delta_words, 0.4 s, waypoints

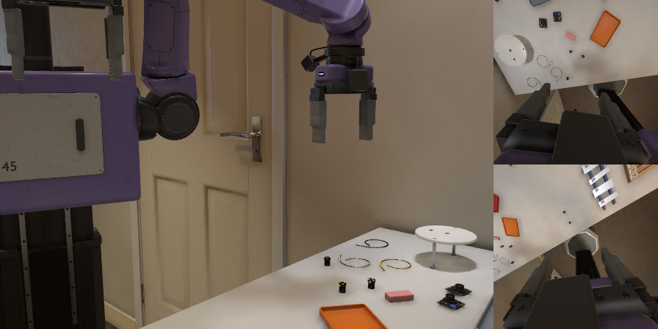R -205 -29 552, 0 100 0, -90 0 -43, 94. L 173 76 846, 0 100 0, -90 0 -43, 94. Base. Camera 1156, 0 15 99, 100 1 0

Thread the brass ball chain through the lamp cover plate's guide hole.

R right 1 down 1 near 2 L right 6 down 5 away 1 tipaway 0 close 5 B500500500
